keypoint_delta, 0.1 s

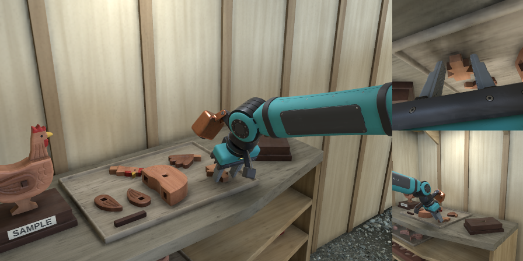R 71 536 983, -23 87 44, -88 1 -47, 42. Camera 565, 0 38 92, 100 1 0

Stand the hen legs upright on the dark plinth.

R500506502
